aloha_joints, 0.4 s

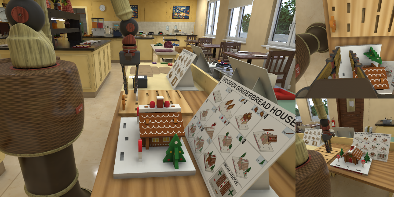R joints -20 5 45 111 -1 19 -79, 405 136 165, 1 -1 -100, 98 19 1, 27. Torso joints 350. Base. Camera 594 -718 445, -12 93 -35, 99 13 1
[-0.353, 0.080, 0.777, 1.943, -0.025, 0.330, -1.383, 0.20, 0.350, 0.000, 0.000, 0.000]

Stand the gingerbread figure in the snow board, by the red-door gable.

[-0.569, 0.036, 0.768, 1.986, -0.006, 0.342, -1.167, 0.20, 0.350, 0.000, 0.000, 0.000]
